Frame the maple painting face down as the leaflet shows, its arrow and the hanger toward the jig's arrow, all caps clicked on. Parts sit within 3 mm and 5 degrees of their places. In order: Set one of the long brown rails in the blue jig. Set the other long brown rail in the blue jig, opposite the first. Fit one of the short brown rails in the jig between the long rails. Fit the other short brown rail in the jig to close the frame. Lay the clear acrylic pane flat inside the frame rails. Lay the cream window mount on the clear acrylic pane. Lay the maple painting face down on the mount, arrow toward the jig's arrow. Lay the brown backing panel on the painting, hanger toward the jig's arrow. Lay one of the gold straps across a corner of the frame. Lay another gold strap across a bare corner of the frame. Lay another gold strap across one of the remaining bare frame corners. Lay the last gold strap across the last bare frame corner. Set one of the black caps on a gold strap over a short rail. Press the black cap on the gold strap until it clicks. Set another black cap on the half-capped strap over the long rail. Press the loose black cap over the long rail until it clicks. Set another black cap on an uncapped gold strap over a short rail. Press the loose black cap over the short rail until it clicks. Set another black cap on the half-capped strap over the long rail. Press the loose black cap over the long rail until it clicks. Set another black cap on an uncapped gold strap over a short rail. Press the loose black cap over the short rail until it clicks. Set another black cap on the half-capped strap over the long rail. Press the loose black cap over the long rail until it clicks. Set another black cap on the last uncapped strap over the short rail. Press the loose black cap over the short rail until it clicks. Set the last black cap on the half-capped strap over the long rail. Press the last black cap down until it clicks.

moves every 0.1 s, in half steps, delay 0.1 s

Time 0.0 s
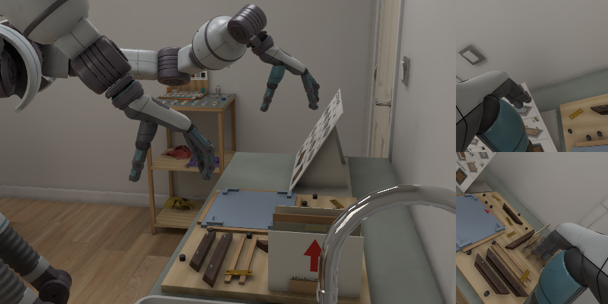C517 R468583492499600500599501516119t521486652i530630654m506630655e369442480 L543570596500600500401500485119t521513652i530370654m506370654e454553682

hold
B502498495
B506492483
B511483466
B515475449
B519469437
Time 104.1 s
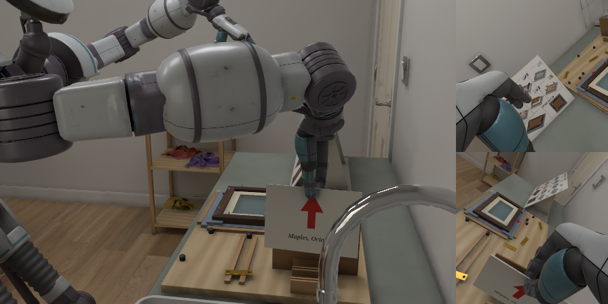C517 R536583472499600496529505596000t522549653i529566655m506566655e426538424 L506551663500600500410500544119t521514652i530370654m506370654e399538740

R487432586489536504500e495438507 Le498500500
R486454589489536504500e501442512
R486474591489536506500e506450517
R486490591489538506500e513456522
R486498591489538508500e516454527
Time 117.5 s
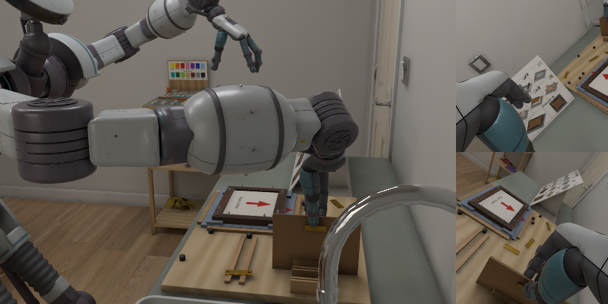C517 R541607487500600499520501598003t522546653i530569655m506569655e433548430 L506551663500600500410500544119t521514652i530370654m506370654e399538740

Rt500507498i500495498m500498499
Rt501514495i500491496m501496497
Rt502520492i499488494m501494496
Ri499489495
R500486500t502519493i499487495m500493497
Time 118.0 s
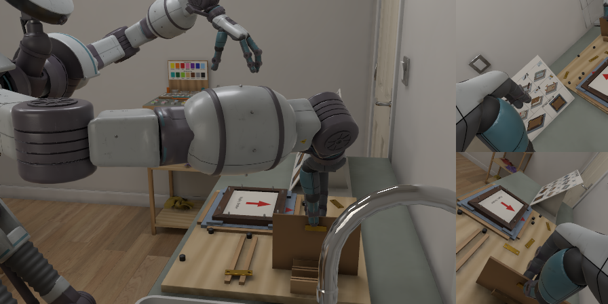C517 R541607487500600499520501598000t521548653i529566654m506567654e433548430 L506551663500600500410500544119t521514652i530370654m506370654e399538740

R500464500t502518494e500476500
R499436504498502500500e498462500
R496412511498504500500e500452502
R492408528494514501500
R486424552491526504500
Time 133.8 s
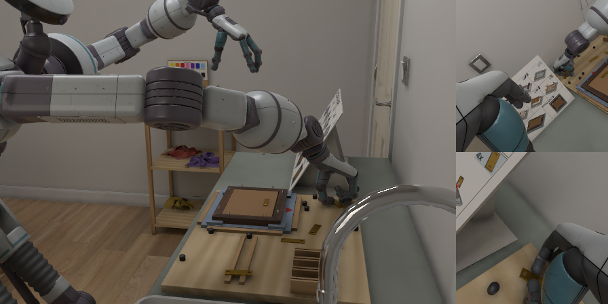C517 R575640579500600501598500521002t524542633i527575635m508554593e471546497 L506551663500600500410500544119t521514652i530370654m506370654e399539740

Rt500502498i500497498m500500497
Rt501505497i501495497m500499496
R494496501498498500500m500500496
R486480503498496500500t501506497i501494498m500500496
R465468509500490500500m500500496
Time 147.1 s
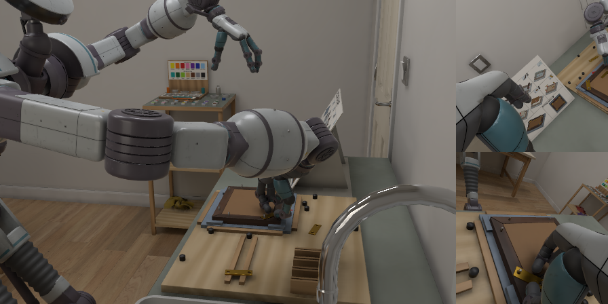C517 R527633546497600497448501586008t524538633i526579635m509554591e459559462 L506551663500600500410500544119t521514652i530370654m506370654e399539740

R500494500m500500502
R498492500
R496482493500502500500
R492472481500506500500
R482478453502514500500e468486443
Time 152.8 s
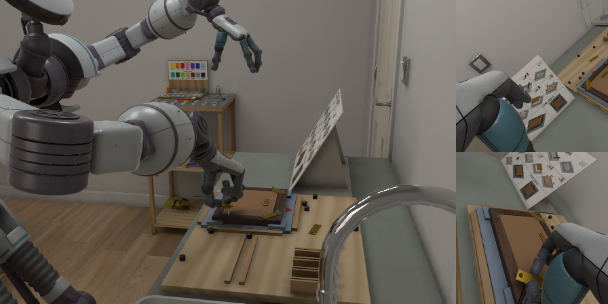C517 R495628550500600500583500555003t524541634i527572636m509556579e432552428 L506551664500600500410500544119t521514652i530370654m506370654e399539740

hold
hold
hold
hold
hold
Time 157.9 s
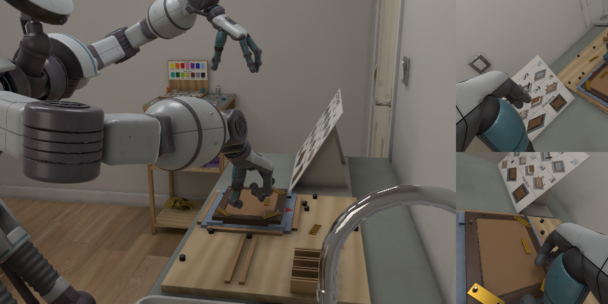C517 R518624546494600503574502567034t523520639i523596640m509554593e438549434 L506551663500600500410500544119t521514652i530370654m506370654e399538740

R611506475499464494500e540530543
R609510475498464492500e543538550
R599524475498468492500e542546553
R586536480498472492500e537548551
R560542485499480494500
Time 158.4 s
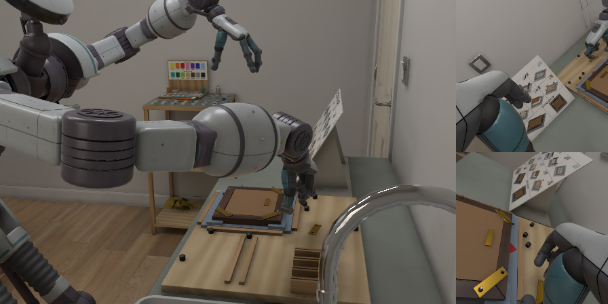C517 R543626540498600501553500585034t523521639i523595640m509554593e447556444 L506551663500600500410500544119t521514652i530370654m506370654e399538740

R535538493499488496500
R514524497
hold
R500500498
hold
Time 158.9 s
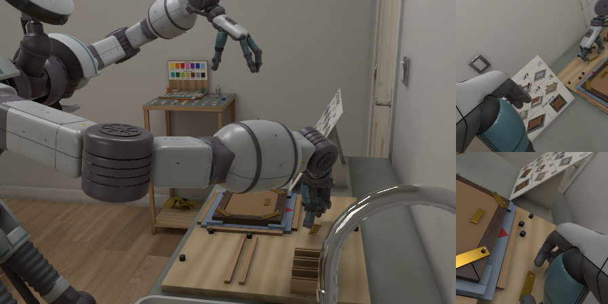C517 R552634538500600501544499590034t523521639i523595640m509554593e451564451 L506551663500600500410500544119t521514652i530370654m506370654e399538740

hold
R500510500498500498500
R498518498
R496522499498500498500
R498518498
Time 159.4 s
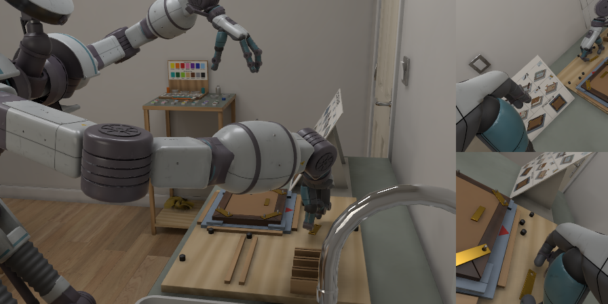C517 R552635538501600500544500590034t523521639i523595640m509554593e451564451 L506551663500600500410500544119t521514652i530370654m506370654e399538740

R500516498
R500514498498500500500
R500508500
hold
hold
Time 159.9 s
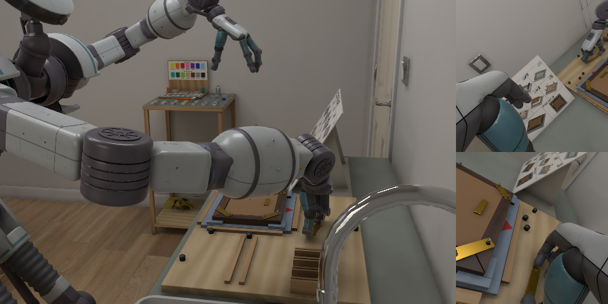C517 R552639537501600499544501590034t523521639i523595640m509554593e451566451 L505551663500600500410500544119t521514652i530370654m506370654e399538740

R500508500t501502497i501498497
Rt500502500i500499500
R498508500t500505499i500495499m500500498
R498506500500500500500t501508499i501492499m500499496
Rt501508498i501492498
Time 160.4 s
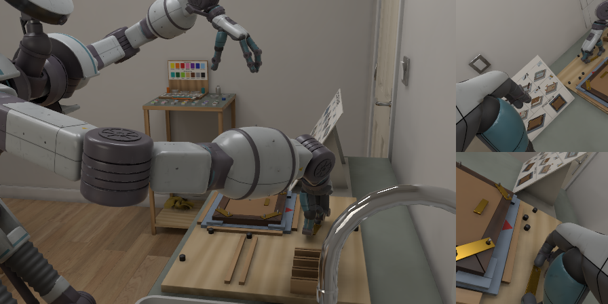C517 R551639538501600499544501590030t523524637i524593638m509554592e451566451 L505551663500600500410500544119t521514652i530370654m506370654e399538740

R500506498m500500496
Rm500500496
Rm500500496
Rt500507498i501493498m500500496
R496496501
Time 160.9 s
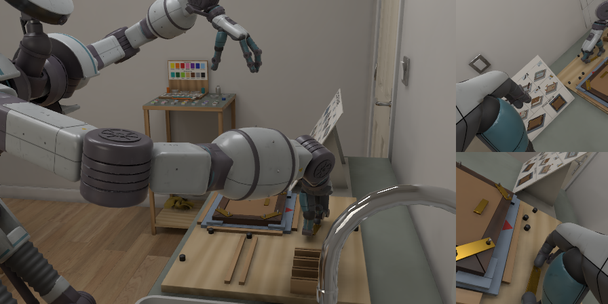C517 R552639538501600499544500590029t524524637i524593638m509554585e451566451 L505551663500600500410500544119t521514652i530370654m506370654e399538740

R493478506500502500500m500500496e501476494
R484456520500506500500
R471438535500510500500
R452438553500514502500m500501498
R443444567500518502500
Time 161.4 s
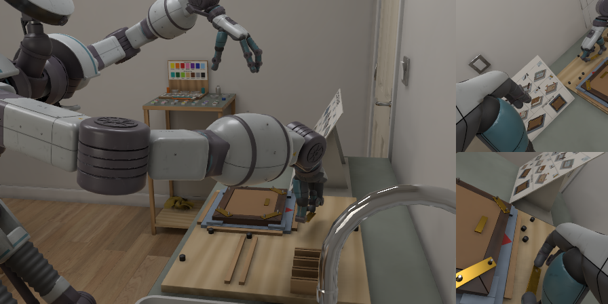C517 R547630542501600499549500587029t524524637i524593638m509554580e450560449 L506551663500600500410500544119t521514652i530370654m506370654e399539740

R436460577500520502500e502446500
R433476579500520502500e505452505
R429488580500522500500e508460511
R427498583500522502500e512474516
R430498584502522502500e518482527
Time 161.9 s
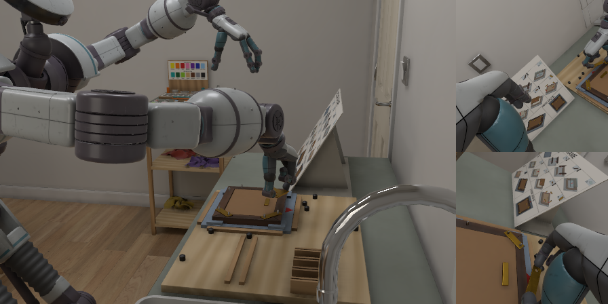C517 R530623562501600499564501577030t524524637i524593638m509555579e450548449 L506551663500600500410500544119t521514652i530370654m506370654e399539740

R430502584502522502500
R429506582500522500500
R429506582500522500500
R433510579500522500500
R437516572500520500500e529520549
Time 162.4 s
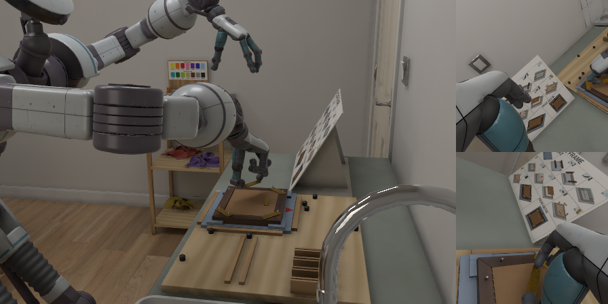C517 R512623583500600500578500563030t524524637i524593638m509555579e456547457 L506551663500600500410500544119t521514652i530370654m506370654e399538740

R451520557500516500500e526518546
R467522540500510500500e517518531
R482520520500506502500e510514520
R491508508
hold
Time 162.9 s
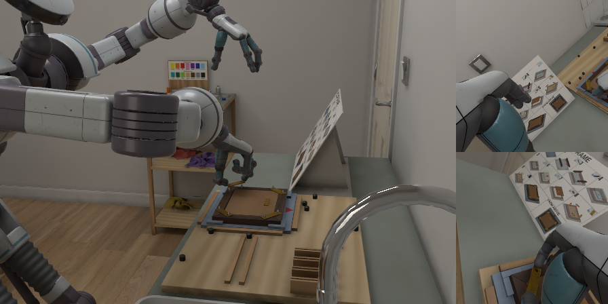C517 R503628594500600500584500554030t524524637i524593638m509555579e461551466 L506551663500600500410500544119t521514652i530370654m506370654e399538740

hold
hold
R500500500500500498500
R500504502501498496500
R500506502501498494500
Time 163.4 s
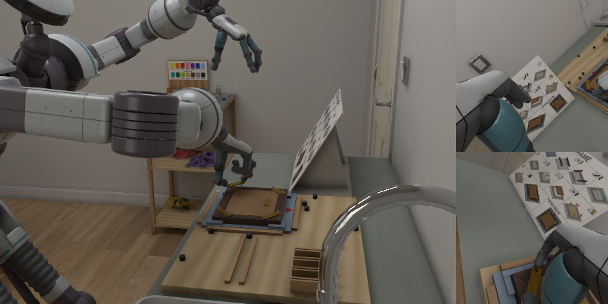C517 R503628594501600500584499554030t524524637i524593638m509555579e461551466 L506551663500600500410500544119t521514652i530370654m506370654e399539740

R500510500
R500508500
R502510500
R502510500
R500512500
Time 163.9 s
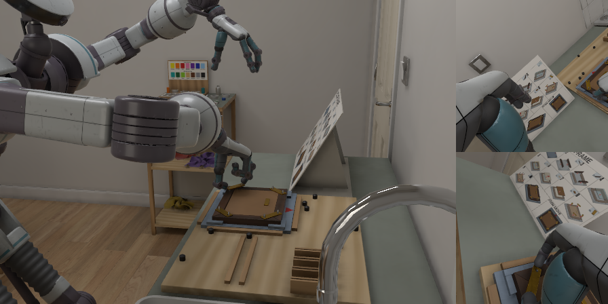C517 R503630594503600500583497555030t524524637i524593638m509555579e461553466 L506551663500600500410500544119t521514652i530370654m506370654e399539740

R500510500
hold
R500502500
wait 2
Rt500503499i501496499
R500500500t501500500i500499500
Rt500499501i500501501
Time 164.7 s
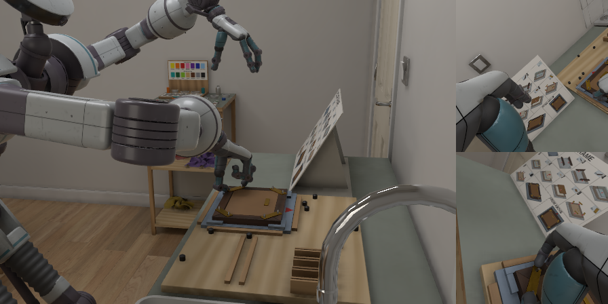C517 R503632594503600500583497555030t524523636i524593638m509555579e461555466 L506551663500600500410500544119t521514652i530370654m506370654e399539740

R500498500t499499502i499501502
R500496500
R500496500
R500488500
R500474500t500499500m500499506
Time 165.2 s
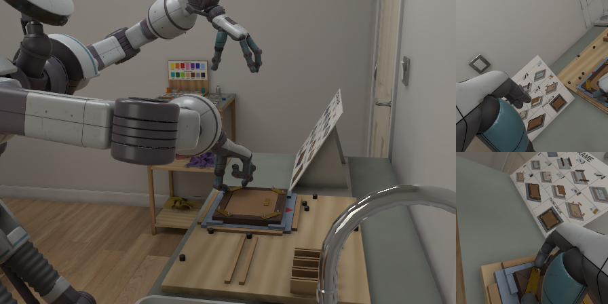C517 R503631594503600500583497555032t523522638i523594640m509555579e461555466 L506551663500600500410500544119t521514652i530370654m506370654e399539740

R500472500i500501500m500500507
R500484500m500500507
Rt500499500m500500507
Rm500500506
Rm500500505
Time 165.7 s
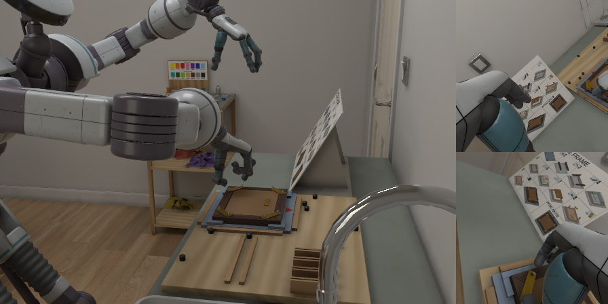C517 R503627594503600500583497555033t523521638i523595640m509554589e461552466 L506551663500600500410500544119t521514652i530370654m506370654e399539740

R504498497t501502496i501499497e500490500
R518494486t501505495i501495495e496488493
R537490472t500508496i501492496e490486480
R558488453t500510498i501491498e483486469
R574484442502500500500i501490500e480482465
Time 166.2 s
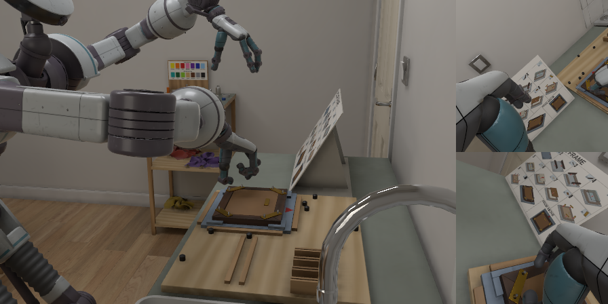C517 R508625590503600500583497555023t524527634i525588635m509554593e460550464 L506551663500600500410500544119t521514652i530370654m506370654e399539740

R586486431t501505500i501495500e480486465
R591488428t500504500i500495500e484488471
R593492427t500496500i500499500e484492473
R593498427t500498499i501496499m500500498e488496480
R593498427t500499500i500499500m499500500e491498488
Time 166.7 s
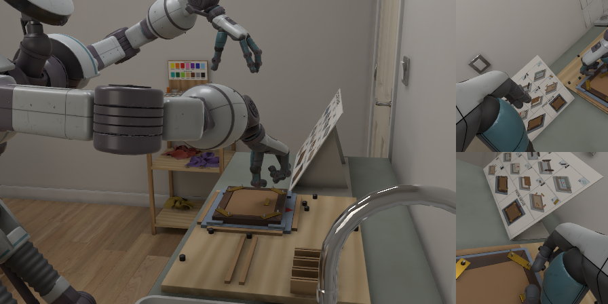C517 R532623571503600501583497555015t524532633i526580635m509554592e455547456 L506551663501600500410501544119t521514652i530370654m506370654e399538740

R593500425502500500500t500504500i500499500m500500501e494502491
R593500427t500504500m500500501e497506495
R593502427t500501500e502512502
R594502429t500502499i500497499m500500499e503514505
R594502429t500501500i500500501m500501500e509518514
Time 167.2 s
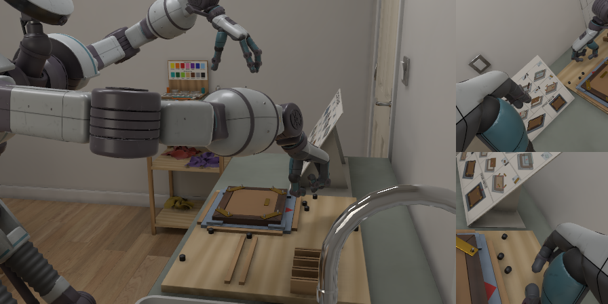C517 R554623555502600502583498555011t524535633i526579635m509554593e455548455 L506551663500600500410500544119t521514652i530370654m506370654e399539740

R593508427t500501500i500499500m500500501e510524518
R589516428t500502500i500501500m500500501e513530524
R575534439e514536526
R560544455500502498500t500501500i500501500e514538528
R534552475e508536519
